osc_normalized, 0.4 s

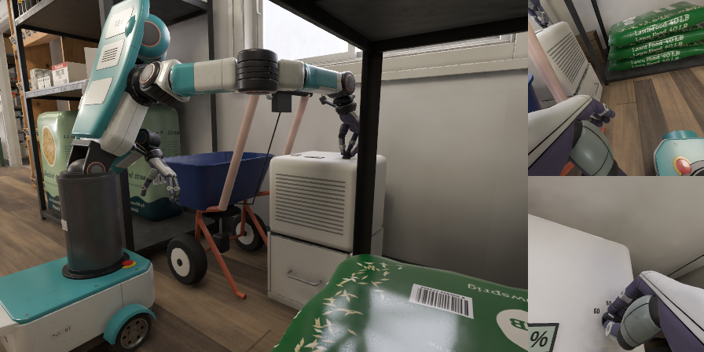R 565 -620 586, -15 18 -97, 84 -49 -22, 10, tips 15 36 122, 21 59 122, 4 63 123, -12 54 120, -28 59 108. L 187 -91 431, -34 0 -94, -39 91 14, 93, tips 15 10 122, 21 -103 119, 4 -105 123, -13 -106 119, -28 -101 98. Camera -397 -1003 682, 78 60 -18, 60 -80 -1

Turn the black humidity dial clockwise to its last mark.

[-0.027, -0.014, 0.001, 0.009, -0.015, -0.342, 1.00, 0.011, 0.114, -0.059, -0.004, -0.050, -0.015, 0.000, -0.042, -0.007, 0.000, 0.021, -0.006, 0.000, -0.007, 0.000, -0.009, -0.002, 0.001, 0.000, 0.001, -0.004, -1.00, 0.000, 0.000, 0.000, 0.000, 0.000, 0.000, 0.000, 0.000, 0.000, 0.000, 0.000, 0.000, 0.000, 0.000, 0.000]
